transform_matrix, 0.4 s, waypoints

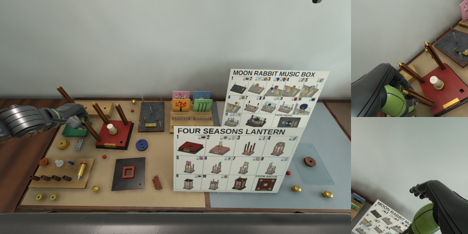R 530 -289 572, -1 0 -100, 100 0 -1, 96, tips 15 -12 123, 21 106 124, 4 106 125, -13 107 122, -28 104 102. L 409 351 182, 4 0 -100, -100 5 -4, 4, tips 16 -33 124, 16 -58 126, 7 -45 63, -10 -43 56, -22 -42 50. Base. Head 0 55. Camera 95 1 683, 57 0 -82, 0 -100 0
right matrix: -0.001 1.000 -0.006 0.530 1.000 0.001 -0.001 -0.289 -0.001 -0.006 -1.000 0.572; gripper: 0.096; thumb: 0.015 -0.012 0.123; index: 0.021 0.106 0.124; middle: 0.004 0.106 0.125; ring: -0.013 0.107 0.122; little: -0.028 0.104 0.102
left matrix: -0.052 -0.998 0.044 0.409 -0.999 0.052 0.003 0.351 -0.005 -0.044 -0.999 0.182; gripper: 0.004; thumb: 0.016 -0.033 0.124; index: 0.016 -0.058 0.126; middle: 0.007 -0.045 0.063; ring: -0.010 -0.043 0.056; little: -0.022 -0.042 0.050
base: 0.000 0.000 0.000
head: 0.001 0.960

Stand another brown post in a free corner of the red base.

left matrix: -0.051 -0.998 0.044 0.410 -0.999 0.052 0.003 0.353 -0.005 -0.043 -0.999 0.174; gripper: 0.000; thumb: 0.017 -0.046 0.120; index: 0.018 -0.045 0.121; ring: -0.010 -0.043 0.055
head: -0.002 0.958
